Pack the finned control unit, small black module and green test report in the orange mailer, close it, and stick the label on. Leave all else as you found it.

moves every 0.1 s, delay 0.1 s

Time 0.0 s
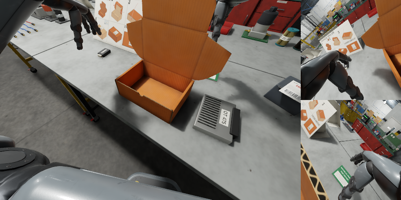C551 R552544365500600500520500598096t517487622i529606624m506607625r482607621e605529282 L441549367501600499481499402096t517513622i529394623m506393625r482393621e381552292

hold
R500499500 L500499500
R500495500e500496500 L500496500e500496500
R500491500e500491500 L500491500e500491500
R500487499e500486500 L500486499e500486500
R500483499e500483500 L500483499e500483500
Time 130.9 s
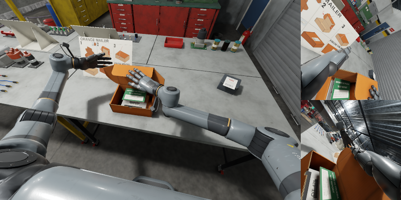C551 R484620372470579554434442548028t558603574i533642597m506653601r478644597e586594282 L435599399597510479486454412028t558397574i533357597m506347601r478356597e402590300

R505517511515502497500 L498501474500500500500
R503510504505502498500 L495502468
L497502470500498500500
Rr500498502 L502501475500495500500e492515467
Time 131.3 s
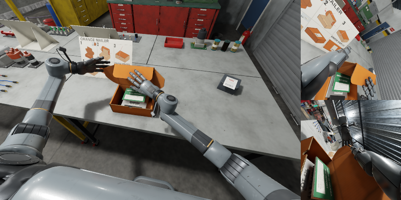C551 R485627379473563573432434531029t558603574i533644595m506654600r478645596e570613268 L435599388597511479486454412028t558397574i533357597m506347601r478356596e397595289

Rm500498502 L507500478499490500500r500500501
Ri500498502 L512499481499485499500r500500501
R502500501m500498503r500498503 L514499487500484499500r500501502
Ri500498502m500498503 L514499493500485499500
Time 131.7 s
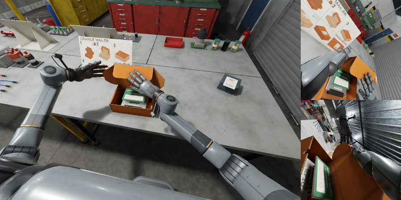C551 R485626378473562574432434531029t558603574i533643595m506654600r478645595e570613268 L438599378599511494500454411028t558397574i533357597m506347601r478354595e393601272

Ri500499502r500498503 L514499496499486499500
Ri500499502 L515499498500487500500r500501501
Rr500499501 L516499500500487500500
R503500498 L518498501500486499500r500502502
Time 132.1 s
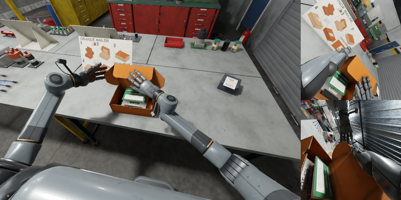C551 R485626378473562573432434531028t558603574i533643596m506653601r478645597e570613268 L443599377598511515519454413028t558397574i533357597m506347601r478354595e393604262

R509495485 L518499502500486499500r500503504
R515490471499501501500r500498502 L516499502500489499500r501504505
R522491462496503505500r500499500 L508499502500496500500
R526495460491506509500i500501499r500500499 L498500501500503500500r500502502
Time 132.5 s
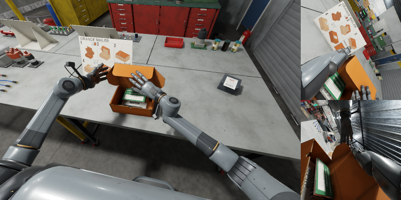C551 R488625374474563573432434532028t558603574i533642597m506653601r478644597e578612264 L449599378594511533534454418028t558397574i533357597m506347601r478355596e392603257

R528499464486509514500r500501499 L491501501500506500500r500502502
R528501470484512518500m500500499 L490501500500506500500
R528499478483513520500m500501499r500500501e509504463 L491501500500506500500r500501501
R526493484483513522500e508501471 L492500500500506500500
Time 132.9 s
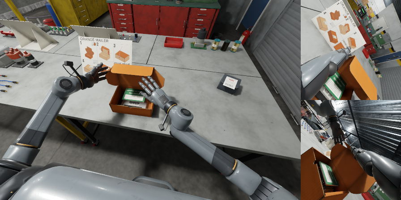C551 R499623358470568567447430548028t558603574i533643597m506652603r478645596e587613249 L447599378595511530531454417028t558397574i533357597m506347601r478357599e391603259

R524488491483513523500e505501479
R522484496483513523500 Lr500500499
R519481501484512523500 L500500500r500499499
R516478505485512524500
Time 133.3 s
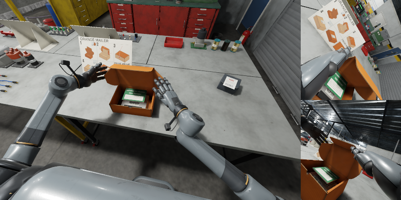C551 R510619352457572554487436575028t558603574i533643596m506653602r478645597e589614239 L445599378597511524526454415028t558397574i533357597m506347601r478357599e392603260

R513477509485511525500
R511477513485510525500
R508478515486509525500
R505480516486508525500e490503514
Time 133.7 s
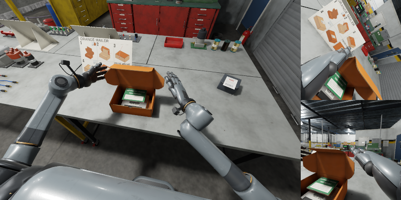C551 R516610355439564547522456587028t558603574i533643596m506653602r478645597e587615239 L445599378597511524526454415028t558397574i533357597m506347601r478356597e392603260

R503482517486507525500
R501484518486506525500
R499488518485506525500
R496491518485506526500
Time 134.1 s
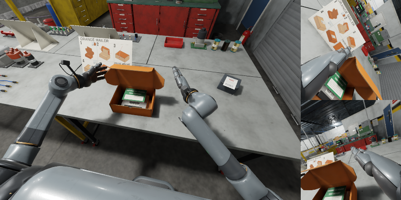C551 R516601362423547543542488590028t558603574i533643596m506653602r478645597e582617246 L445599378597511524526454415028t558397574i533357597m506347601r478356597e392603260

R493496517485505525500 Lr500501500
R491500515485504525500 Lr500500499
R489505513485503524500
R485508510486503521500e487501507 Lr500499500
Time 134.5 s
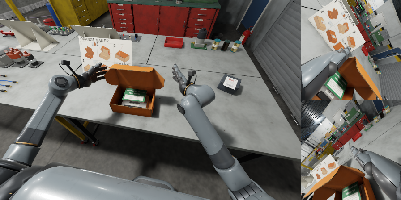C551 R513598370412524540546527585028t558603574i533643596m506653602r478645597e572619251 L445599378597511524526454415028t558397574i533357597m506347601r478356597e392603260

R478506502491503513500e492500505 Lr500499500
R473503496497504505500e490502502 Lr500501502
R472501495500509501500e478505498 Lr500502502
R474499497500513500500e470505497 Lr500501501
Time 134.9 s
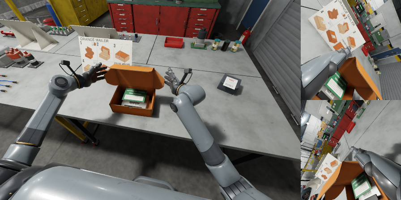C551 R504601371410510542542547578028t558603574i533643596m506653602r478645597e566619254 L445599378596511524526454415028t558397574i533357597m506347601r478354596e392603260

R484499499500509500500 Lr500501501
Lr500501501
R500500500r500499501
hold
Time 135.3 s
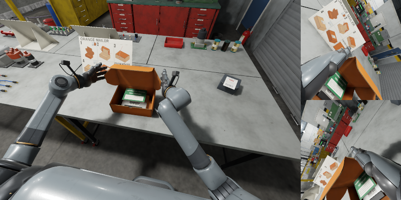C551 R498600371416511553552547572028t558603574i533643596m506653602r478645596e559621253 L445599378597511524526454415028t558397574i533357597m506347601r478356597e392603260

Rr500499500
Lr500501501
R499500499 L500500499
L500499499
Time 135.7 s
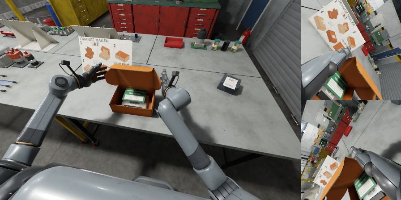C551 R497600371416510553551547572028t558603574i533643596m506653602r478644597e558621253 L445599378597511524526454415028t558397574i533357597m506347601r478356597e392603260

Rr500501500 L500499499r500501501
hold
Rr500499501
Rr500499501 Lr500501501
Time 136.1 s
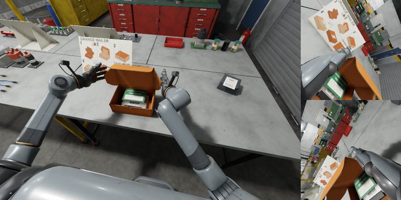C551 R497600371416510553551547572028t558603574i533643596m506653602r478646595e558621253 L444599378597511524526454415028t558397574i533357597m506347601r478356597e392603260

Rr500498501
R500497502496498502500r500499501e510496510 L501498502496503499500r500501502
R501493506491494504500e524489525 L502494506490506499500
R502491510487491505500r500498502e528484532 L502492510486508499500r500500501
R503490512486490505500r500498502e521482530 L502492512485509499500
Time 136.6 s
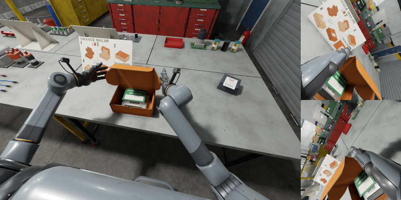C551 R497599372415511551549551571028t558603574i533643596m506653602r478644596e563619258 L445598379597511520523450417028t558397574i533357597m506347601r478356598e390601264

R503489511487490505500r500498502e514483528 L502491511485509498500r500501501
R502489509487490505500r500499501e510483526 L501491509485509498500r501503503
R502490508486490505500e507483525 L501491509485509499500
R502489509486491506500r500499502e505481525 L502491510486509499500r500501500
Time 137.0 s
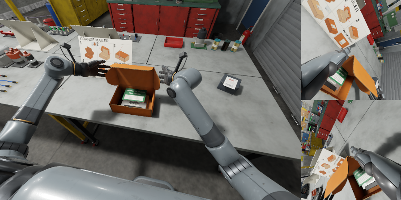C551 R498595376407512534532570564028t558603574i533643596m506653602r478644596e570612270 L445594383599512503510430430028t558397574i533357597m506347601r478355597e388593277

R499490510487494506500r500499502 L505492509486506498500
R495492511488498506500r500498503 L510493509486501498500
R491495511488501505500r500496505e493487518 L513494508487498499500r500501502
R489495511488503505500e498484519 L513494508487497498500
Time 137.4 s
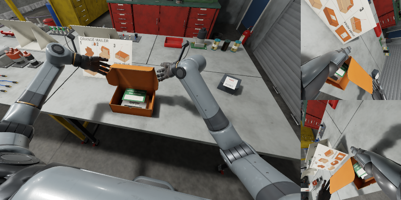C552 R498591380403509524521584551028t558603574i533643596m506653602r478647594e570605279 L447591387599509493504416446028t558397574i533357597m506347601r478353593e390587289

R490495511488503506500m500501499e498485517 L513495508488497498500
R490495511489503506500r501495506e493488514 L514496508488498498500r501505506
R490500501m500498502 L510500498493499497500m500503504r501506507
R491505485502500503500m500496505 L504505483502500496500m500504505
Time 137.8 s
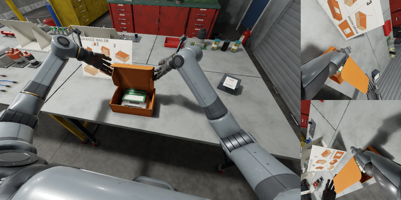C551 R495589386404508527518592534031t558603574i533643596m506658595r478645596e568598287 L451589391600509496507408462031t558397574i533357597m506343596r478354595e393582297

R491508473508500502500m500495506 L500509472508500496500
R491510470511500502500 L499511469510501496500m500506507
R492511472511499502500m500494507e498526468 L499512471510501496500m500506508
R493513474511499501500m500490511 L499513474510501495500m500507509
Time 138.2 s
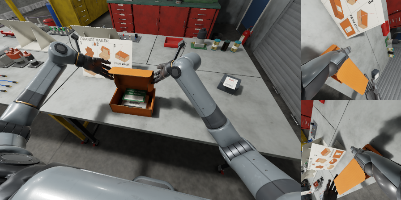C551 R493592377405507529519589541031t558603574i533643596m506658594r478643599e570605279 L450592382600508497506411455031t558397574i533357596m506342595r478357599e388587286

R493514475511499501500m500490512 L499515475510501495500r500501501
R492515475511499502500m500490512 L499516474510501496500m500509511r500500499
R492518474512499502500m500490512r500500499 L499519473511501496500m500510511r500498498
R492520472513499501500m500492509r500502497 L498522472512501496500m500510512
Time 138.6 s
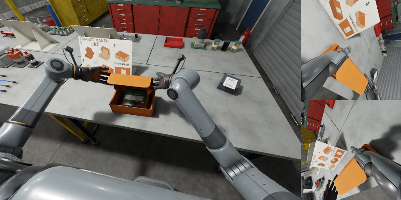C551 R491597367405505530522581555030t558603574i533643596m506656597r478642600e570613266 L449597372600505498503419441031t558397574i533357596m506343596r478358599e386594271

R491523472513498501500m500491510r500503497 L498524472512501496500m500511512
R491525474513498501500m500490511 L498526473512501496500m500511512
R492527475514498501500m500490511 L499528474513502496500m500511512
R493528477514498501500m500490511 L500530476513502496500m500510511
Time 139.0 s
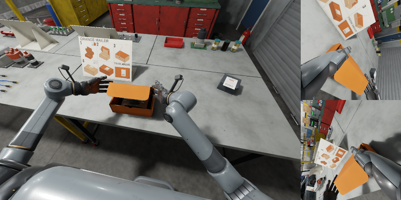C551 R490607356405503531524568569029t558603574i533643596m506654599r478644597e570620250 L447606361600502499501432427029t558397574i533357596m506346600r478356597e390602255

R494521483510498501500m500490510 L501523483509502496500m500510510
R495510491505499502500 L502511491m500508508
Lm500508508
L503502498i500501501m500508507
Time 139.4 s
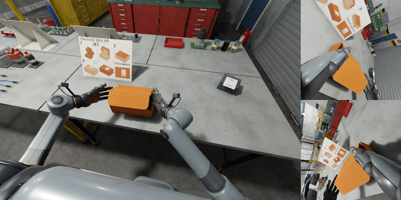C551 R488615350405500530525557578028t558603574i533643596m506652603r478644597e569622238 L446615355600499499499443418028t558397574i533357596m506349604r478356597e397608246

Rm500493507 L503501498500501499500
L503501498m500507506
Li500501501m500505505
R499499498i500499501m500494506 L498500499499502499500
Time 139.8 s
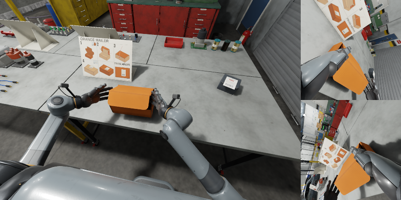C551 R488615350405500531525557578027t558603574i533643596m506651603r478644597e568622238 L446615354600499500499443418027t558397574i533357596m506350605r478356597e397608245

R506499496e516496501 L483500501
R513499495m500495505e522494500 L470498501497499498500i500501501m500503503
R518500496500498501500m500497503e523493498 L471492495490493495500m500502502
R519499498501497499500m500499501 L479486489482487492500m500496497
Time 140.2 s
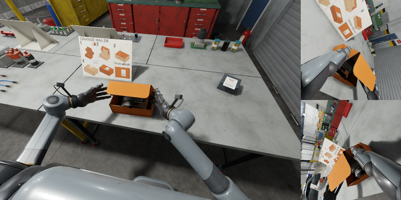C551 R491615349405499530524557578025t558603574i533642597m506647608r478644597e573621237 L440615355600498499499442419025t558397574i533358597m506354608r478356598e396607246

R517497501503496494500 L487484486479483490500i500499499m500494494
R516495505504495491500m500505495 L491486486479481490500m500495494
R515496508505494490500m500507493 L493489486479481490500m500500499
R512497509505494489500 L495491488480481489500m500501500e495483473
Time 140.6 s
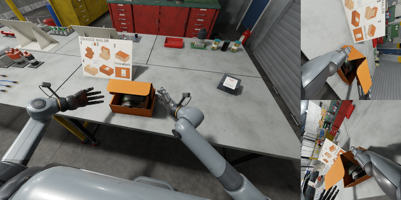C551 R499614349403505525524553581025t558603574i533642597m506647608r478644597e584617241 L433609351596489525507420440027t558397574i533357596m506350606r478356597e391600234

R510496510505493488500 L496493489480480488500m500496495
R509495510505492488500 L497495489480480487500
R508495510506491488500 L498496490480480487500
R507495510506491488500 L500498491481480487500
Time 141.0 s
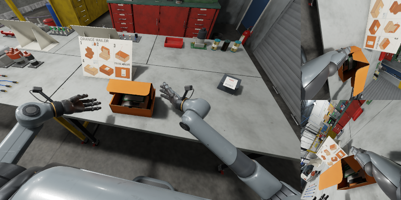C551 R504613353403520516523543587028t558603574i533642597m506653602r478644597e594609249 L430605347582487556506405470027t558397574i533357596m506351606r478356597e388592223

R506495510505490488500 L501500492482480486500
R505495510505490488500 L502501492482481486500m500501500
R504496509505490489500 L503502493482482486500m500497496
R503495509504489489500 L504502494483482486500
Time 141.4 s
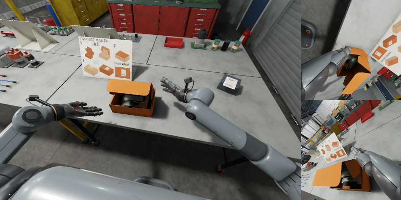C551 R506611357407536504516532593028t558603574i533642597m506653602r478644597e602597260 L429605344559493580492400497027t558397574i533357596m506351606r478356597e384581218

R502495509504488489500 L504503494484482486500
R501496509504488490500 L504504495483483486500
R500497507503488491500e502475521 L505504495483483486500e497499506
R500496507503488492500e500477520 L505504495483483485500e501509505
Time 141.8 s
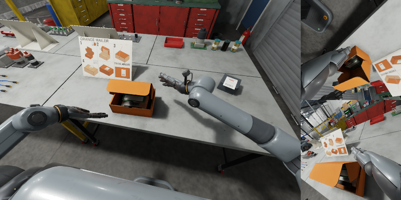C551 R508610361414550491504525597028t558603574i533642597m506653602r478644597e605586270 L430607341535506593470406517027t558397574i533357596m506350606r478356597e379572220

R499496506503488492500e497481519 L506504495483482484500m500501500e498506508
R498497506502488493500 L507505495482482484500m500497496
R497497506502487494500 L507506495481482483500
R497498505502487494500 L508506495481481482500
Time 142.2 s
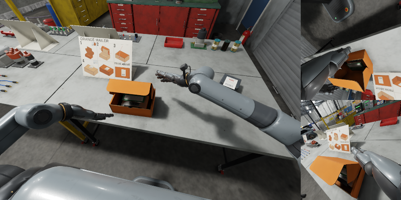C551 R508609363423560478489521597028t558603574i533642597m506653602r478644597e604578278 L432610339513525596445421528026t558397574i533357596m506352608r478356597e379574223

R498498504502487495500 L508506495481481482500
R498498504501487496500 L508505495481482482500
R497498503501486497500 L509505495480483482500
R496499502501485497500 L509505495480483482500
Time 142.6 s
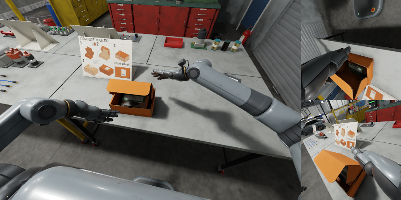C551 R507608364433565465471521593028t558603574i533642597m506653602r478644597e599575284 L434613337497550586420448528027t558397574i533357596m506350606r478356597e377575228

R497500503501485498500 L508506495480483481500
R497499503501485499500 L509506494480483481500
R498500501501485500500 L509505494480484482500
R498501500501485501500 L509504494480484482500
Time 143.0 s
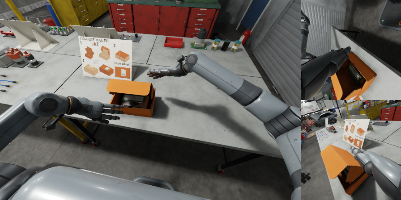C551 R506608365444567451451521585028t558603574i533642597m506653602r478644597e592574291 L438616333494575566404479516027t558397574i533357596m506350606r478356597e377577233

R499502499500486502500 L509504493480484482500
R499502499500486503500 L510505493479485482500
R500502498501485504500 L510505492479485481500m500501500
R500503498502485505500 L510504492479485481500m500497496
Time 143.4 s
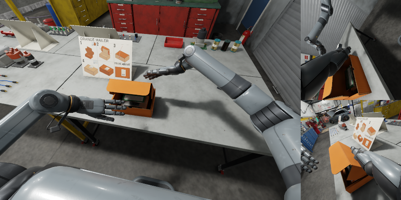C551 R505609364454566441433519572028t558603574i533642597m506653602r478644597e584574296 L443619330504592539400506494027t558397574i533357596m506350606r478356597e377580236

R501504497501486505500 L510504491479486482500
R502503497501488505500 L510504491481488484500
R501502498501493503500 L505502495489493491500
Lm500496495
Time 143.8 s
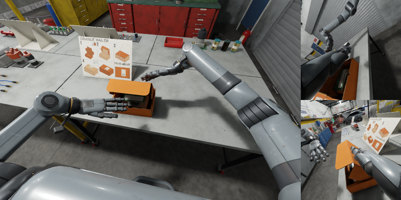C551 R506610363462564433419511557028t558603574i533642597m506653602r478644597e577574299 L448621325523597512409526468027t558397574i533357596m506351606r478356597e379583236

hold
hold
Lm500501500
hold
R496506500 L501501500m500496495
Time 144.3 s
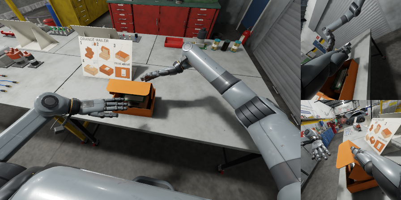C551 R506610363463564433417511555028t558603574i533642597m506653602r478644597e576574300 L448621324525596509410527466027t558397574i533357596m506351606r478356597e379583236

R489514499501499500500 L502503500m500494493
R488518495504499499500e499506497 L502504500
R493518490509500498500e515509490 L501504500
R497517486513500498500e525511484 L502503499m500501500
